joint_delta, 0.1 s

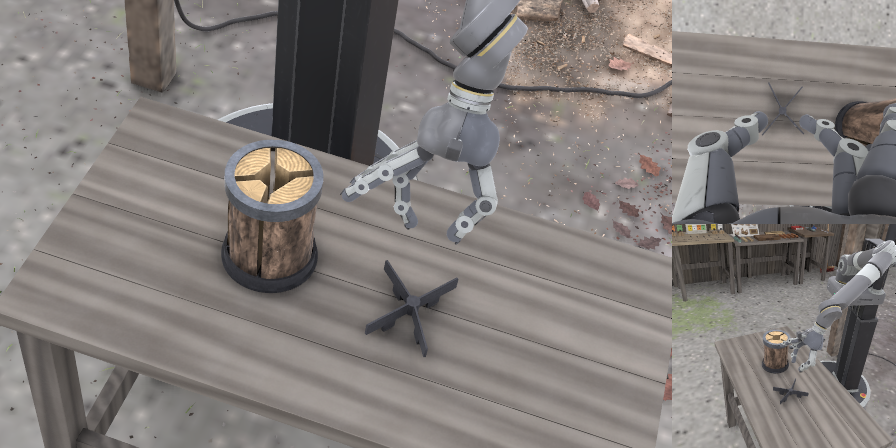R joints -95 61 -54 89 37 37 95, 486 565 205, 45 13 -88, 29 -96 1, 43, tips 0 -35 176, 30 125 157, 0 32 178, -30 125 157. Torso joints 862. Camera 1458 968 1369, -57 -33 -75, -58 81 8

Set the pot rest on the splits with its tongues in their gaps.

R524543543496564440490501t500500500i500500500m500500500r500500500
